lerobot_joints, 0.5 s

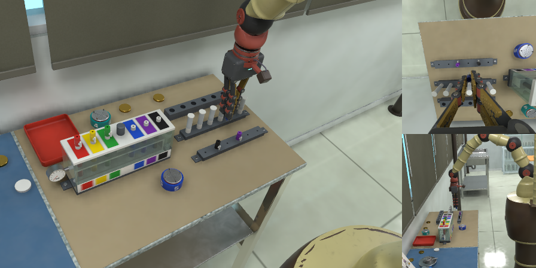R joints 6 27 32 84 -1 37 -15, 630 -67 128, 0 -1 -100, -16 99 -1, 11. Torso joints 262. Camera 0 447 782, 59 -41 -69, -43 -89 16
{"j1.pos": 6.3, "j2.pos": 26.6, "j3.pos": 32.1, "j4.pos": 83.8, "j5.pos": -0.8, "j6.pos": 37.2, "j7.pos": -14.8, "grip.pos": 8, "t1.pos": 261.7}

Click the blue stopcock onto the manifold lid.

{"j1.pos": -4.5, "j2.pos": 24.0, "j3.pos": 30.7, "j4.pos": 84.4, "j5.pos": -0.1, "j6.pos": 40.6, "j7.pos": -4.5, "grip.pos": 5, "t1.pos": 261.6}
